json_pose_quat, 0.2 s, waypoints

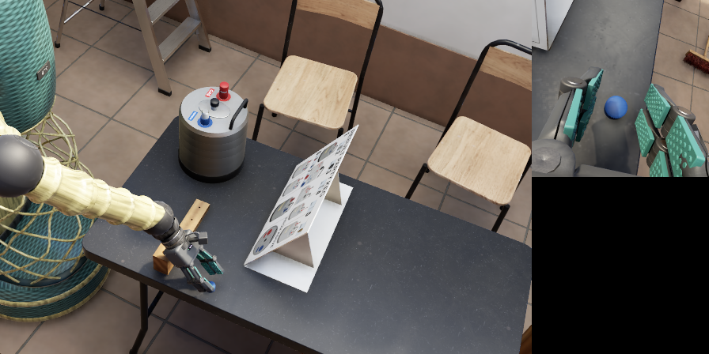R 801 -274 51, 66 -5 -75, -8 -100 0, 48. Camera 1081 -1120 1535, -13 64 -76, 94 31 10
{"arm": {"position": [0.801, -0.274, 0.051], "rotation": [0.014, 0.934, -0.036, 0.354], "gripper": 0.048}}

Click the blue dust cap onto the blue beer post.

{"arm": {"position": [0.817, -0.277, 0.033], "rotation": [0.013, 0.934, -0.036, 0.355]}}
